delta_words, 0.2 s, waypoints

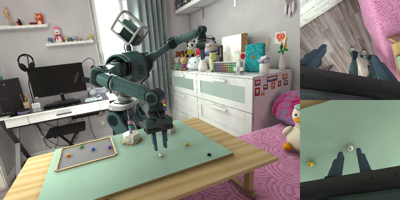R 1 362 678, 0 100 0, -94 0 -33, 31. L 413 62 1468, 0 100 0, -35 0 -94, 110. Base. Camera 1197, -3 24 97, 99 11 0

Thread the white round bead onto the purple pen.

R down 9 tipaway 0 L right 0
